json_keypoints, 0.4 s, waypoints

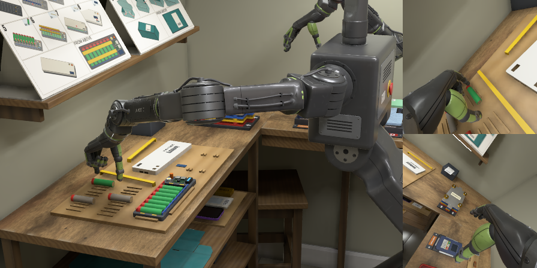R 267 -380 267, 0 0 -100, 100 0 0, 96, tips 15 -12 123, 21 106 124, 4 106 125, -13 107 122, -28 104 102. L 598 332 51, -1 0 -100, -98 20 1, 48, tips 15 -4 124, 15 -90 125, 7 -43 74, -10 -40 66, -21 -39 60. Base. Camera -307 1585 721, 41 -84 -35, -90 -43 -3
{"right": {"points": [267.3, -380.3, 386.7, 209.1, -380.2, 266.8, 325.1, -380.2, 266.6], "thumb": [14.9, -12.0, 123.1], "index": [21.1, 105.6, 124.2], "middle": [3.9, 106.3, 125.3], "ring": [-12.5, 106.7, 121.6], "little": [-28.2, 104.4, 102.2]}, "left": {"points": [599.4, 331.6, 171.1, 565.2, 338.6, 51.4, 631.7, 324.7, 50.9], "thumb": [15.2, -3.9, 124.5], "index": [15.2, -90.5, 125.3], "middle": [6.6, -43.2, 74.1], "ring": [-9.8, -40.3, 66.2], "little": [-21.1, -39.4, 59.6]}, "base": [0.0, 0.0, 0.000]}

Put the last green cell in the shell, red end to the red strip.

{"right": {"points": [267.7, -380.6, 386.5, 209.5, -380.5, 266.6, 325.5, -380.5, 266.4]}, "left": {"points": [617.5, 333.8, 168.7, 583.6, 331.3, 48.7, 651.5, 336.9, 48.8], "index": [15.2, -90.6, 125.3], "middle": [6.6, -43.2, 74.2], "ring": [-9.9, -39.9, 65.6], "little": [-20.9, -39.4, 59.7]}}
